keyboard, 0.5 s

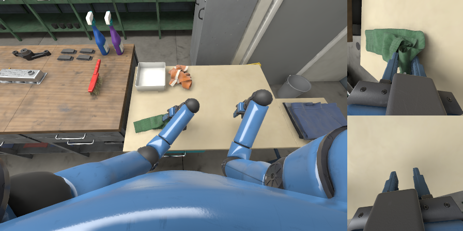R 378 694 383, 2 99 17, 99 0 -13, 35. L -40 745 384, -58 81 9, 81 57 11, 30. Base. Camera 1596, 0 88 48, 100 0 0

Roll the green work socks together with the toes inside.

L> d12 r14 s1 i1 l2
